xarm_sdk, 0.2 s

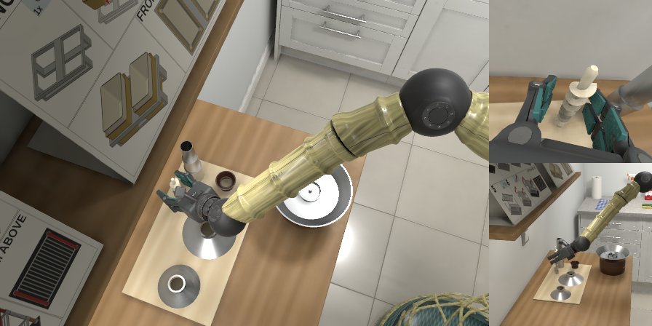R 1036 21 113, 80 -18 -57, -22 -98 0, 57. Camera 668 297 1196, 20 -35 -91, -90 -44 -2
arm.set_servo_cartesian([1036.4, 21.1, 113.5, 179.9, -55.3, -12.3])
arm.set_gripper_position(430)

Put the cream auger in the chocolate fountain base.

arm.set_servo_cartesian([1036.7, 21.0, 113.2, 179.9, -55.4, -12.3])
arm.set_gripper_position(126)
